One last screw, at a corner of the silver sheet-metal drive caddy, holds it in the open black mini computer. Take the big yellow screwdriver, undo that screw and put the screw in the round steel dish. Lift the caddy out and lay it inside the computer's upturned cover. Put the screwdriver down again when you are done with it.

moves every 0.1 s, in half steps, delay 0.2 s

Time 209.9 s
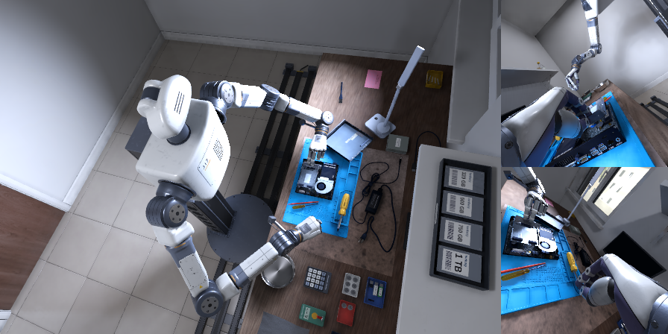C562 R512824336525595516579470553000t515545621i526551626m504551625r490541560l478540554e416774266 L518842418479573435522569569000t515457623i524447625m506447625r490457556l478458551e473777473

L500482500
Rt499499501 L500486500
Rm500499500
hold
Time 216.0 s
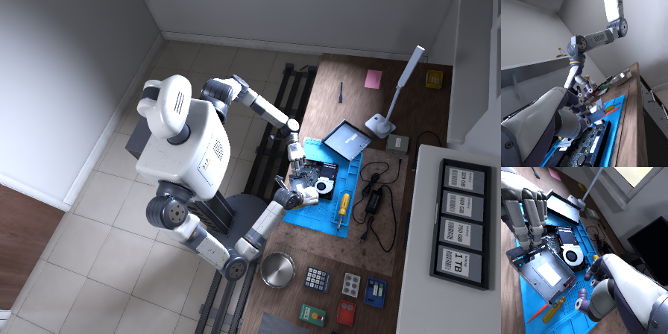C562 R509835369501600502592499538008t518531606i518563608m506544574r490540566l478539560e432787296 L499837404509573432490569572000t516457623i524447625m507447625r490457556l478458551e438775490

R497508506498524500500
R497506504498512500500
hold
R500500500500500500500
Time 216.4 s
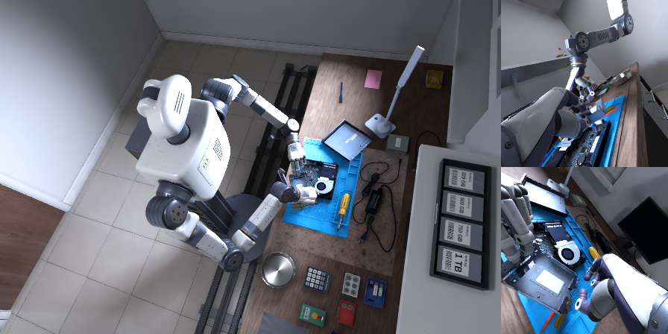C562 R508838371500600500599500515008t518531606i518563608m506544574r490540566l478539560e429791305 L499837404509573432490569572000t516457623i524447625m507447625r490457556l478458551e438775490

R500500500
hold
R500502502
R500504502
R501506504
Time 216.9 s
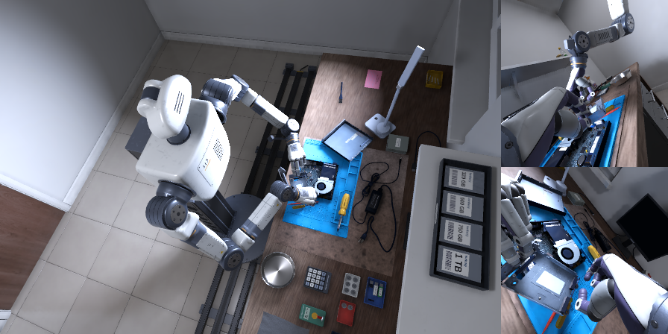C562 R508838371500600500599500514008t518531606i518563608m506544574r490540566l478539560e429791305 L499837404509573432490569572000t516457623i524447625m507447625r490457556l478458551e438775490

R499508506
R499510506
R499512504
R498514502
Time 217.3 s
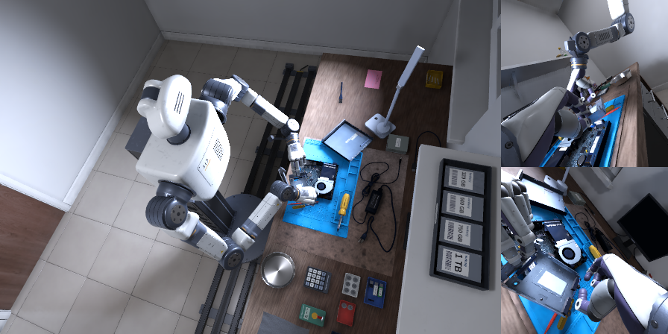C562 R508840372500600500599500514008t518531606i518563608m506544574r490540566l478539560e429792306 L499837404509573432490569572000t516457623i524447625m507447625r490457556l478458551e438775490

R500514502
R500512500
R500508500
R500506500 Li494525486m497527479
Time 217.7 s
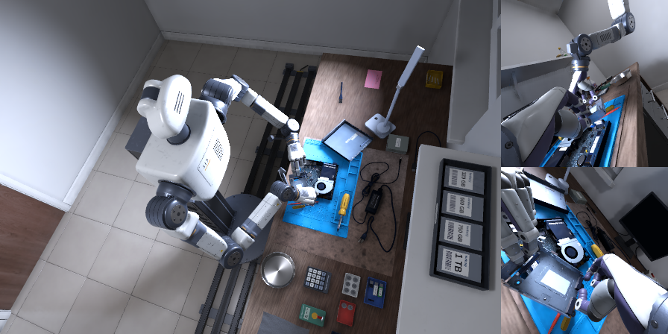C562 R508842373500600500599500514008t518531606i518563608m506544574r490540566l478539560e429792306 L499837404509573432490569572000t516457623i524447625m507447625r490457556l478458551e438775490

hold
hold
hold
R502504498
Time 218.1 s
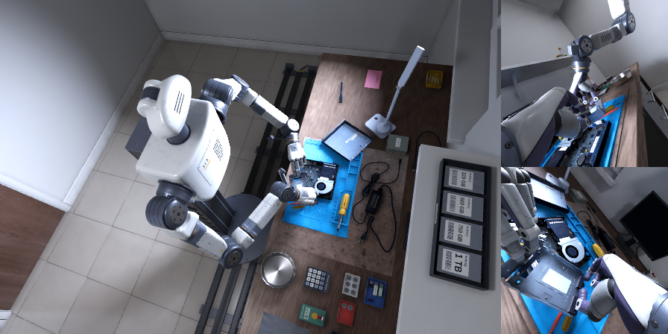C562 R508843373500600500599500514008t518531606i518563608m506544574r490540566l478539560e428792307 L499837404509573432490569572000t515457623i523447625m506448625r490457556l478458551e438775490

R501508496
hold
hold
hold
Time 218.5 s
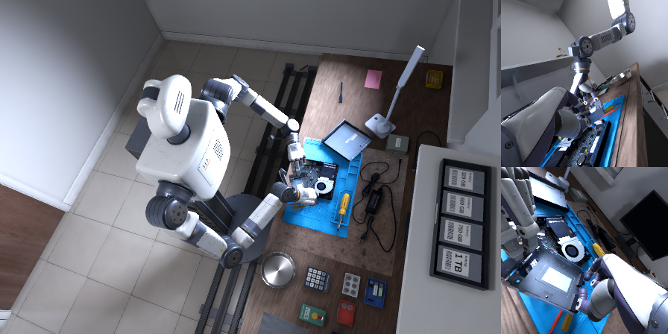C562 R509844372500600500599500514008t518531606i518563608m506544574r490540566l478539560e428792307 L499837404509573432490569572000t516457623i523447625m506448625r490457556l478458551e438775490

Rt500505500i501495500
hold
Ri501494500 Lt505464479
Ri500499499
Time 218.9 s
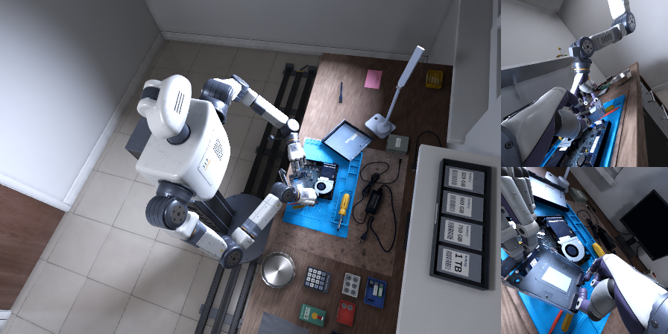C562 R509844372500600500599500514004t518533606i518561608m506544574r490540566l478539560e428792307 L499837404509573432490569572000t516457623i523447625m506448625r490457556l478458551e438775490

Rt500501500
Rt500501500
Rt500502500
Rt500503500
Rt500503500
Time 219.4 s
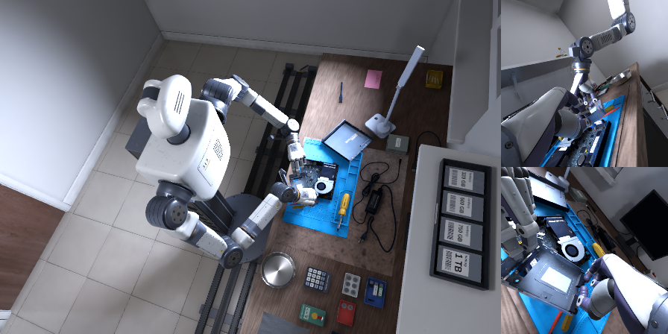C562 R509844372500600500599500514000t518537607i518559607m506544574r490540566l478539560e428792307 L499837404509573432490569572000t515457623i523447625m506448625r490457556l478458551e438775490

Rt500503500
Rt500503500
Rt500503500
Rt500500499i500498500m500500499r500500499
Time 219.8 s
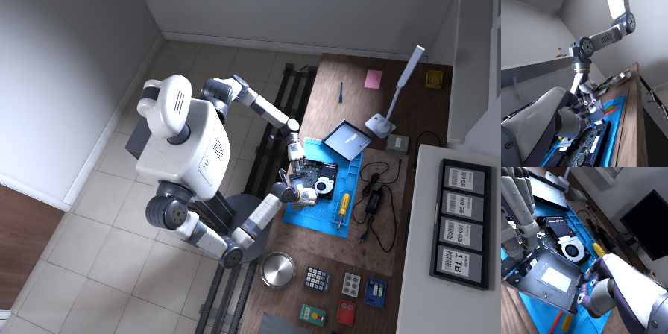C562 R509844372500600500599500514000t518541607i518559607m506544574r490540566l478539560e428792307 L499837404509573432490569572000t515457623i523447625m506448625r490457556l478458551e438775490

Rt500502498i500496499m500500497r500500497l501500497
Rt500501498
Rm500500497r500500497
Rm500500497r500500497l500500498
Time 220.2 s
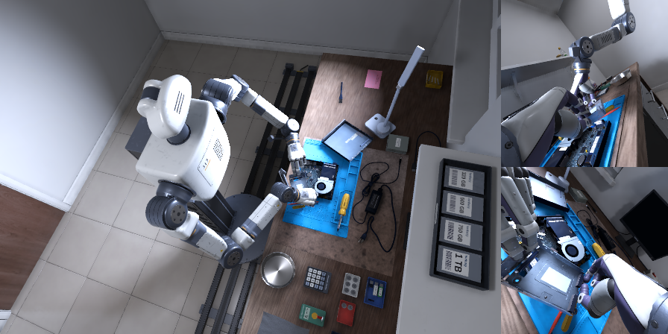C562 R509844372500600500599500514000t518541606i518558608m506544572r490540564l479539557e428792307 L499837404509573432490569572000t515457623i523447625m506448625r490457556l478458551e438775490

Rm500500497l500500498
Rm500500497r500501498l500501498
Rt501503499r500501498
Rt500501499i500499499r500500499
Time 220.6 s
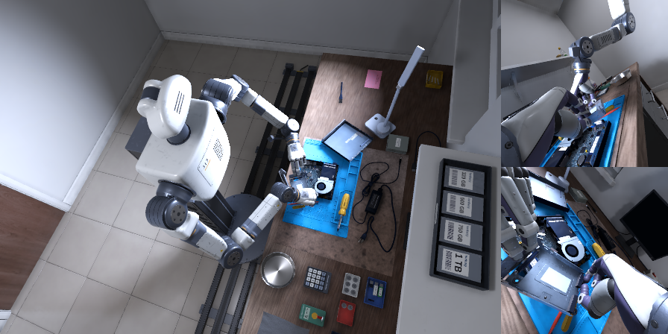C562 R509844372500600500599500514000t517540606i518558608m506544569r490540561l479540555e428792307 L499837404509573432490569572000t515457623i523447625m506448625r490457556l478458551e438775490

Rt499500500i500499500m500500502r500499501l500499501
Rt500498500i500502500m500500502
Rt500495500i499504500
hold
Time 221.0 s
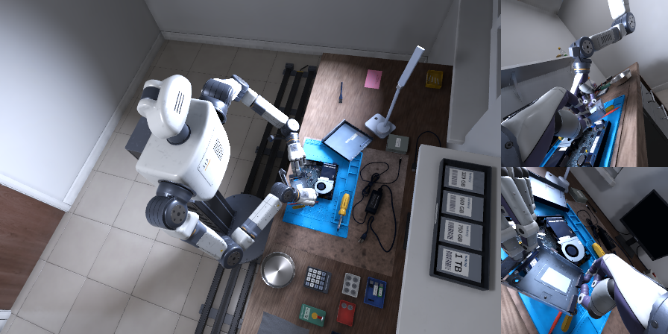C562 R509844372500600500599500514000t517540606i518558608m506544569r490540561l478540555e428792307 L499837404509573432490569572000t515457623i523447625m506448625r490457556l478458551e438775490

hold
Ri500501500
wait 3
R500498502
R502496502
